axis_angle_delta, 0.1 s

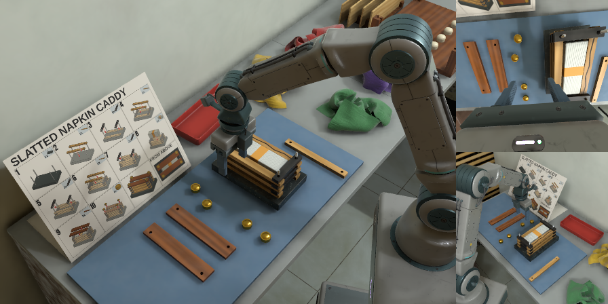R 543 -50 168, 1 1 -100, -44 -90 -1, 66. Base. Camera 350 760 1091, 17 -66 -73, -97 -24 0

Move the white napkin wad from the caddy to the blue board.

position: -2.4 -5.2 0.2; rotation: -0.35 0.24 0.91 0.2
